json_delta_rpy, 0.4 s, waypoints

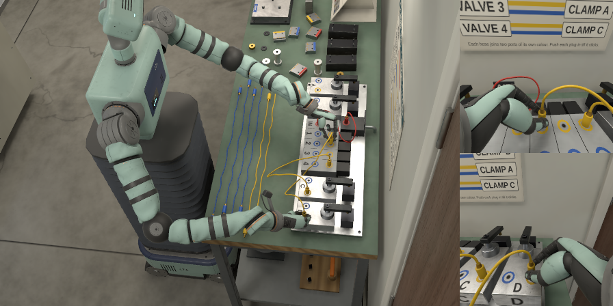R 580 -288 82, 22 67 -71, 95 -31 0, 2, tips 13 29 105, 14 52 106, 6 37 56. L 649 25 81, 21 -67 -71, -96 -29 0, 3, tips 13 -28 105, 13 -50 107, 5 -37 56. Base. Camera 687 -1132 1615, -20 56 -80, 98 16 -13

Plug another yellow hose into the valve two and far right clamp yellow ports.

{"right": {"position": {"x": 0.6, "y": 0.0, "z": -0.9}, "rotation": {"roll": 0.0, "pitch": 0.1, "yaw": 0.0}, "grip": 0.00, "thumb": {"thumb_x": 1.0, "thumb_y": 7.0, "thumb_z": -2.0}, "index": {"index_x": 0.0, "index_y": -7.0, "index_z": -2.0}, "middle": {"middle_x": 0.0, "middle_y": 0.0, "middle_z": 0.2}}, "left": {"position": {"x": 0.4, "y": -0.4, "z": -1.6}, "rotation": {"roll": 0.0, "pitch": 0.1, "yaw": 0.0}, "grip": 0.00, "thumb": {"thumb_x": 0.5, "thumb_y": -7.7, "thumb_z": -2.0}, "index": {"index_x": 2.0, "index_y": 10.0, "index_z": -3.0}, "middle": {"middle_x": 0.0, "middle_y": 0.0, "middle_z": -0.7}}, "base": {"forward": -0.1, "left": 0.0, "turn_left": 0.0}}
